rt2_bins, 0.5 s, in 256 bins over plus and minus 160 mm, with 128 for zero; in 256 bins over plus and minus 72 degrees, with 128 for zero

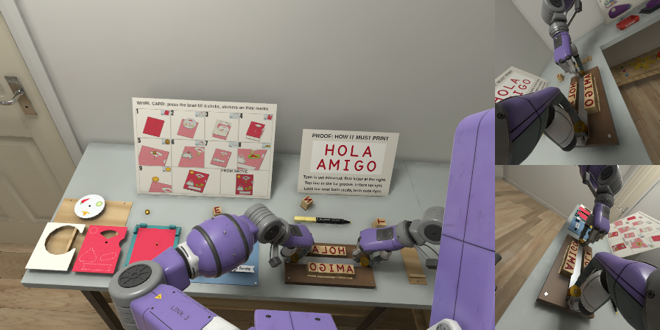R 433 -80 41, 0 -1 -100, 19 98 -1, 10, tips 17 30 123, 16 65 125, 7 45 63, -10 42 56. L 432 112 40, 0 0 -100, -38 93 0, 10, tips 16 -29 124, 16 -64 125, 7 -45 63, -10 -43 55. Base. Camera -17 260 894, 67 -1 -74, 4 -100 5

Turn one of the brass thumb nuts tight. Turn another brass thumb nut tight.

0 127 128 128 128 128 61 255 127 127 129 128 128 128 128 128 128 128 129 127 128 128 128 128 128 61 255 128 128 128 128 128 128 128 128 128 128 128 128 128 128 128
